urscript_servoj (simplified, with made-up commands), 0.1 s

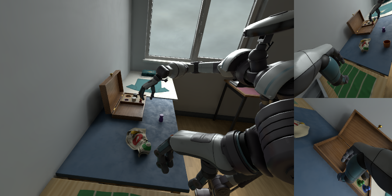R joints 73 70 -54 119 55 -58 32, 670 -314 889, 1 0 -100, 95 30 1, 46, tips 21 25 153, 30 92 155, 5 92 154. L joints 72 108 -46 120 118 -45 -27, 534 491 1081, 7 -5 -100, -82 57 -8, 50, tips 21 -23 153, 30 -93 154, 6 -93 154. Torso joints 429. Base. Camera 626 728 1401, 4 -90 -44, -99 -8 7
right: servoj([1.2757, 1.2246, -0.9355, 2.0818, 0.9667, -1.0144, 0.5649])
right: rq_move(156)
right: set_thumb([0.021, 0.025, 0.153])
right: set_index([0.030, 0.092, 0.155])
right: set_middle([0.005, 0.092, 0.154])
left: servoj([1.2626, 1.8849, -0.8031, 2.0920, 2.0676, -0.7794, -0.4667])
left: rq_move(149)
left: set_thumb([0.021, -0.023, 0.153])
left: set_index([0.030, -0.093, 0.154])
left: set_middle([0.006, -0.093, 0.154])
set_torso([0.429])
set_base([0.000, 0.000, 0.0000])

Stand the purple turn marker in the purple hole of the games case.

right: servoj([1.2580, 1.2102, -0.9391, 2.1789, 0.9344, -1.0476, 0.6043])
right: set_thumb([0.021, 0.024, 0.153])
set_base([0.000, 0.000, 0.0002])
